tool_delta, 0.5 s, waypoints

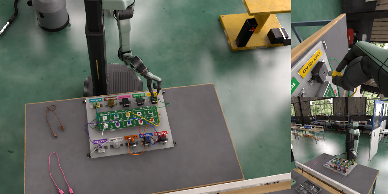R 217 1867 1063, 11 67 -74, 99 2 16, 5, tips 20 38 149, 21 71 150, 8 54 76, -14 51 68. Base. Camera 2754, 7 87 48, 100 -8 0

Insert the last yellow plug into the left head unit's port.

R508500509501504502495t501507498i501492497m500499500r500499501 B500500500
